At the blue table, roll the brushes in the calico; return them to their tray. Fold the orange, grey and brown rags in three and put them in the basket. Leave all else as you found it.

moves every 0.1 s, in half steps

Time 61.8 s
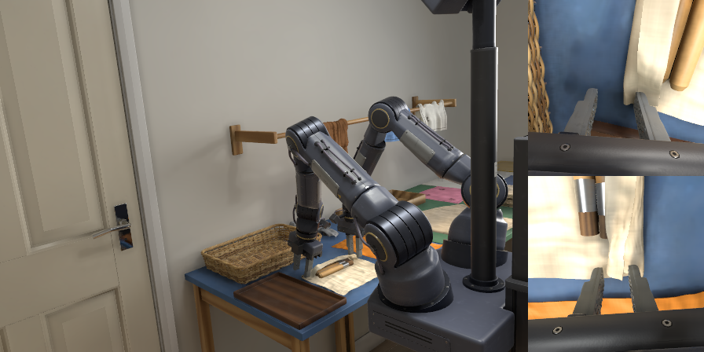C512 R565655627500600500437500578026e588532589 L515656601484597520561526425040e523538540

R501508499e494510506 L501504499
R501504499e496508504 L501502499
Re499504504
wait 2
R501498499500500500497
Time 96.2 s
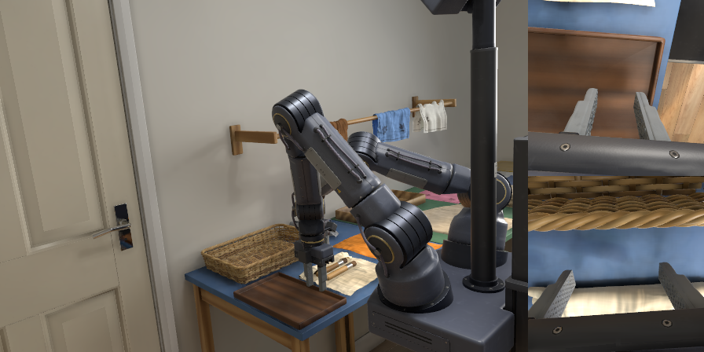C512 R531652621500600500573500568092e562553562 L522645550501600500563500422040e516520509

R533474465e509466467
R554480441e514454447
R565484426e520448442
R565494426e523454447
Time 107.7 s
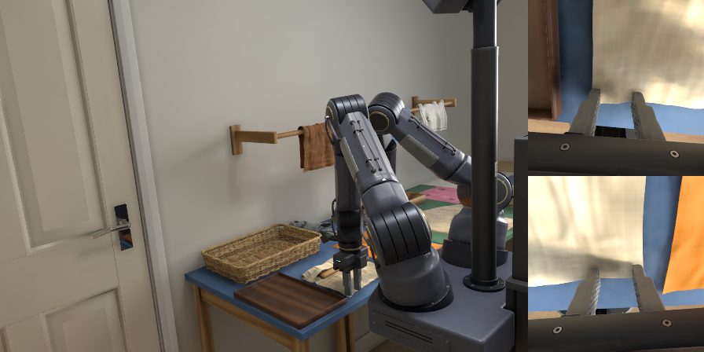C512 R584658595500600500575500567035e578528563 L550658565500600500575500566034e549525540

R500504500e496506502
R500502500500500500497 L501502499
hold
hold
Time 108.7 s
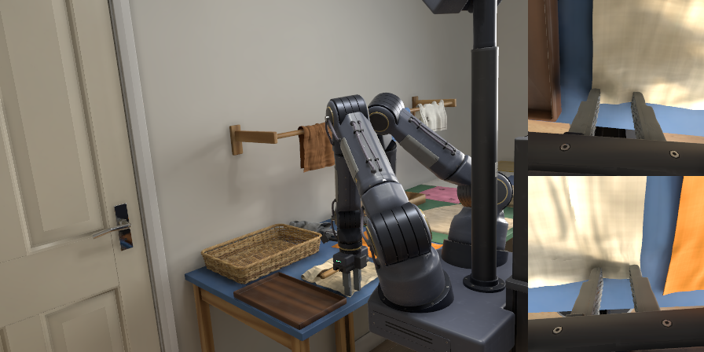C512 R584658595500600500575500567029e578529563 L550658565500600500575500566034e549525541

R500502497500500500497
hold
R501502499500500500497 L501502499500500500497
hold
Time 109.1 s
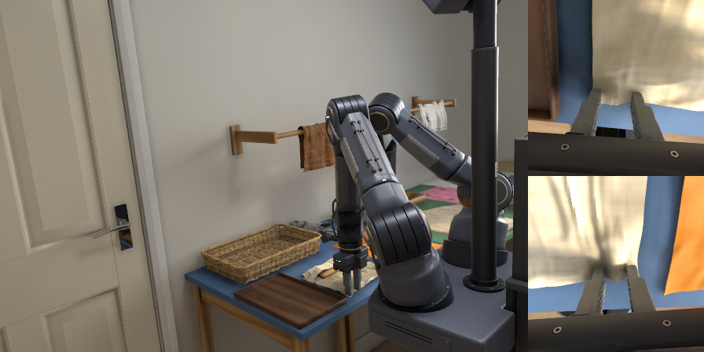C512 R583658595500600500575500567023e578529563 L551658565500600500575500566032e549525541

R501502499500500500497
L500502497500500500497
R501502499500500500497
L500502497500500500497
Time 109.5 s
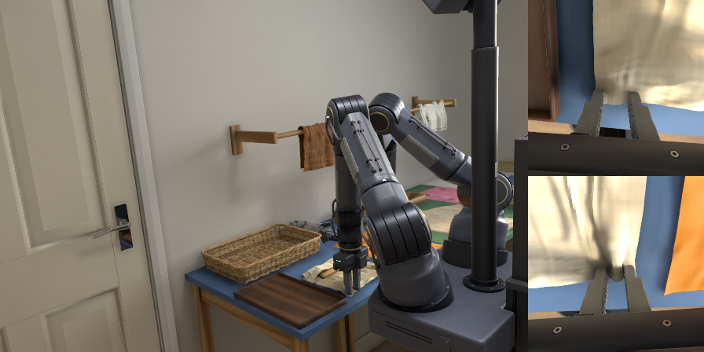C512 R583658595500600500574500567018e578529563 L551658565500600500575500566026e549525541

R501502499500500500497
L501502499500500500497
R503502500500500500497
L501502499500500500497
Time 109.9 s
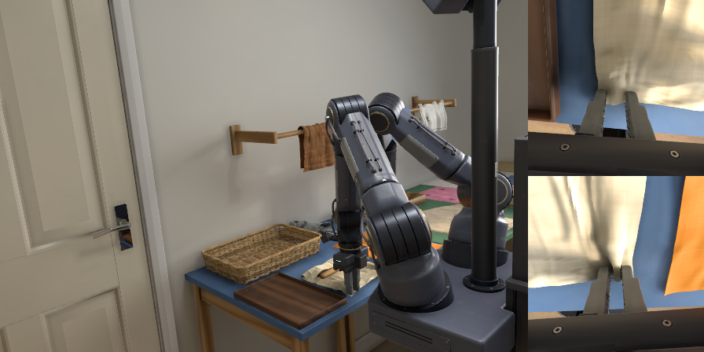C512 R583658595500600500574500567012e578529563 L551658565500600500575500566021e549525541

R501502499500500500497
L500502497500500500497
R501502499500500500497
L500502497500500500497
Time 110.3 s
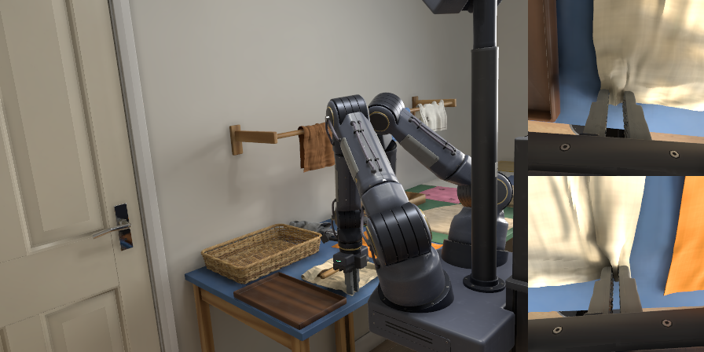C512 R583658595500600500574500567006e578529563 L550658565500600500575500566015e549525541

hold
L503502497500500500497
hold
L500502497500500500497
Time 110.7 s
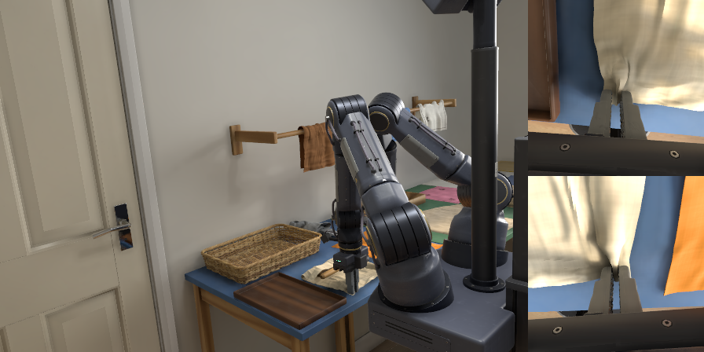C512 R583658595500600500574500567006e578529563 L551658565500600500575500566009e549525541

L500502497
L500502497499500501497
hold
hold
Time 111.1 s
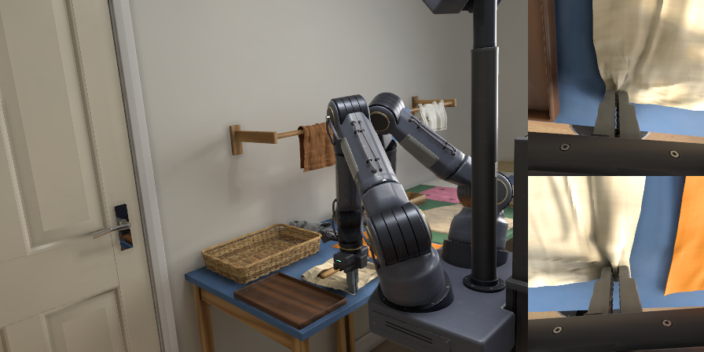C512 R583658595499600500574500567006e578528563 L551658566500600500575500566002e550525541

R500502500 L500502497
R499502499 L503502497
R498502496 L504502498500498500508
R498502496 L503502500
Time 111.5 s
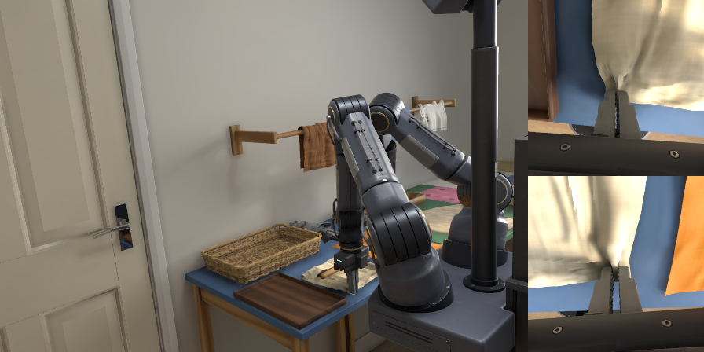C512 R583658595500600500574500567006e578529563 L551658566500600500574500567002e550525541

R498502496 L503502500
R498502496 L503502500
R498502496 L504502501
R498502496
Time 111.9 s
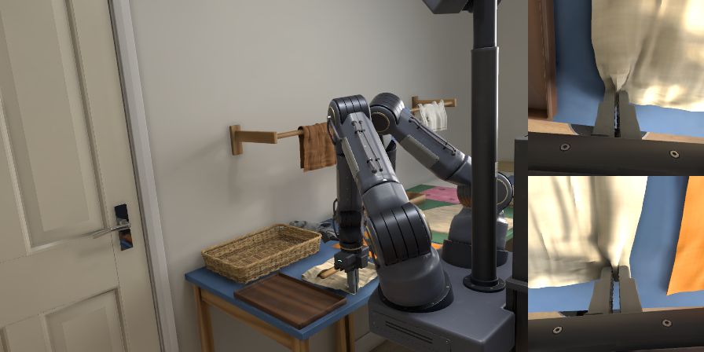C512 R583658595500600500574500567006e578529562 L551658566500600500574500567002e550526541

R498502496
L503502500
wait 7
L501502499500502500506
hold
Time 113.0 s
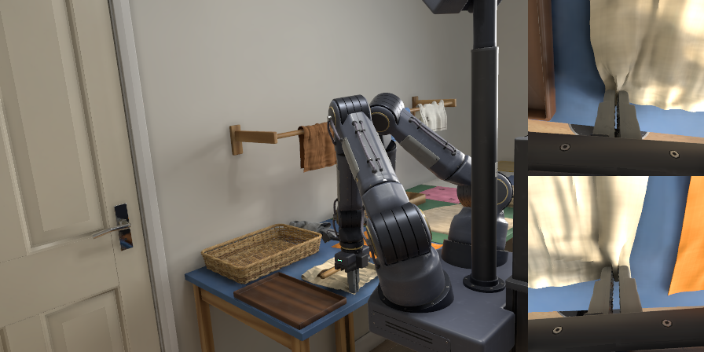C512 R583658594500600500574500567006e578529562 L551658566500600500575500567002e551526541

hold
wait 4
R499492499 L500492500
R497482497 L500482500
R496472499 L499474501
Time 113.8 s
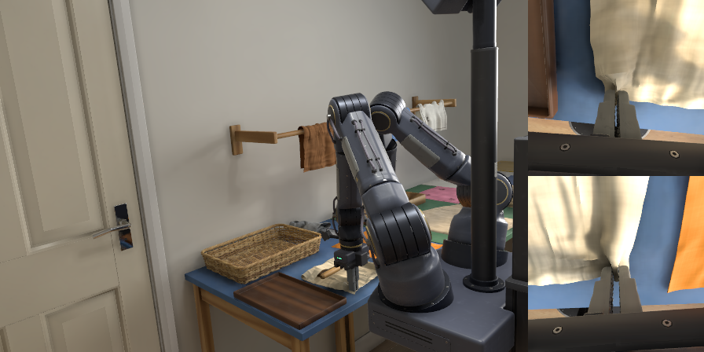C512 R582656594500600500574500567006e578528560 L551656566500600500575500567002e550524540

R496466502 L497468503
R494460506 L492460509
R489454512 L488452513
R482448522e503492459 L482448522
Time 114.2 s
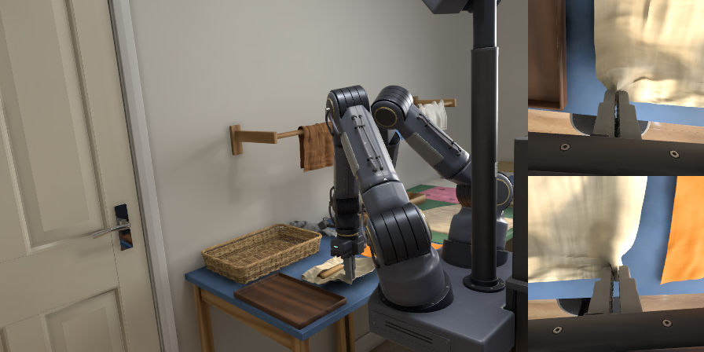C512 R580647596499600500574500567006e581524553 L549647569500600500575500567002e549520534

R475446529e499498466 L478446529
R471452533500500497500e497502480 L472452535499500499500e470490477
R470458537497500497500e494506497 L468458536
R467464543496500496500 L463464542496500496500
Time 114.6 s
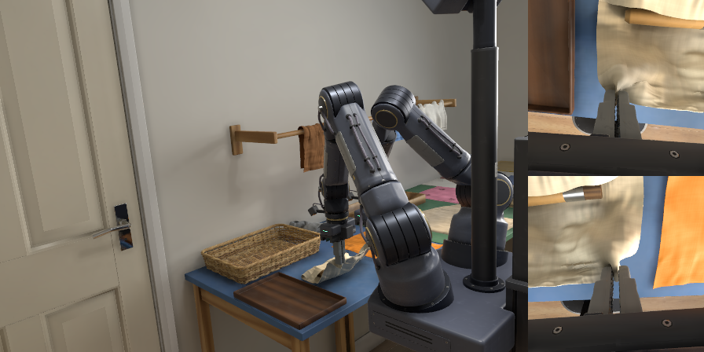C512 R574638604501600499574500567006e581524549 L543638576501600499575500566002e544517529

R464470546493500493500 L464468546493500493500
R461480546491500492500 L463480547491500492500
R460488548490500493500 L460488548490500493500
R460500548490500493500 L460500548490500493500
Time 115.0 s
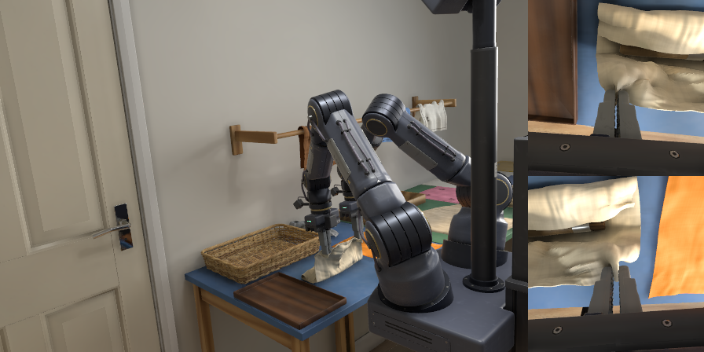C512 R566634613506600493574500567006e576529555 L535634585506600493575500566002e537522532

R460508550489500492500e467552554 L461508549490500490500
R463516547489500492500 L463516547488500489500
R464520543489500492500 L464520543487500490500
R470524537487500490500 L470524537489500492500
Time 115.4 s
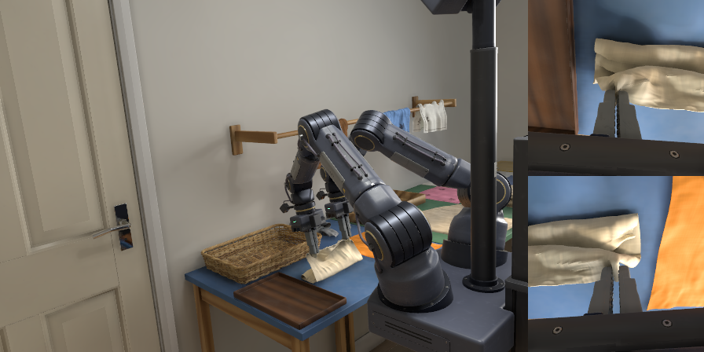C512 R557637624514598484574501567006e570540567 L526638596514598483575501566002e531533542

R474530533488500489500 L474530533490500490500
R475536529490500490500 L477536527488500489500
R479538522489500492500 L481538523490500490500
R486534517491500495500 L486536517491500495500
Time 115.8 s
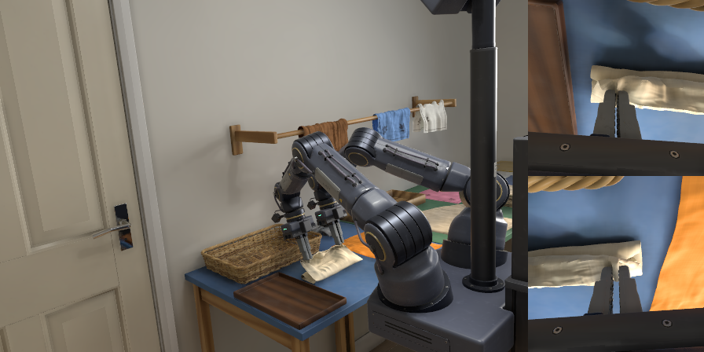C512 R552645630521595475574501567006e567553578 L521645602521595475575501566002e527548550

R492530511493500496500 L490530510493500496500
R493526507496500496500 L494526506496500496500
R496524504497500497500 L494524506497500497500
R497520503499500499500 L496520504497500497500
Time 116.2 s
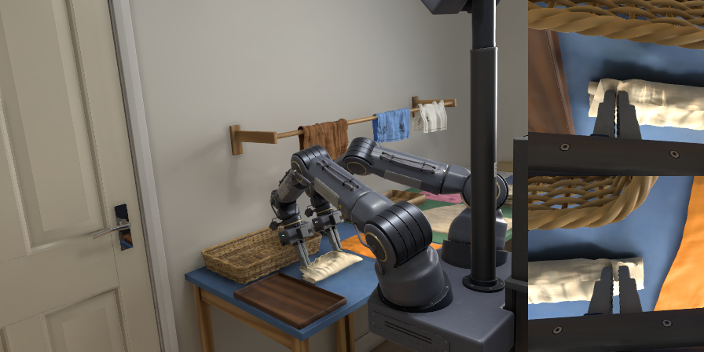C512 R551651631524593472574501567006e567560583 L520651604523593472575501566002e526558553

R497514503497500500500 L497514503
hold
hold
R501498499
hold
